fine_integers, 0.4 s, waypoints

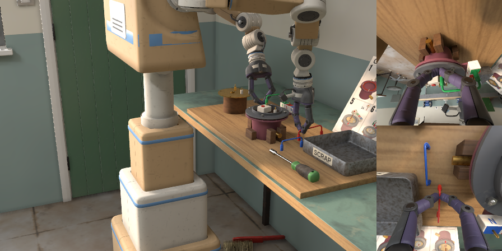R 416 -231 69, 7 0 -100, 1 100 0, 0, tips 0 -7 146, 0 8 146. L 363 -64 122, -14 -55 -82, 97 -26 1, 0, tips 0 6 144, 0 -4 145. Base. Camera -451 -1400 591, 35 87 -34, 93 -37 -1
41575,-23079,6935,107,30735,-48,0,0,-720,14553,0,798,14586,36315,-6391,12204,21373,16324,-6607,0,0,612,14422,0,-372,14518,0,0,0

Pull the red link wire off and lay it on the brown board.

41586,-22941,6620,108,30681,0,5,0,597,13884,0,-1236,13443,36139,-6414,11467,21417,16415,-6611,21,0,-1599,13152,0,3022,12235,4,-6,1
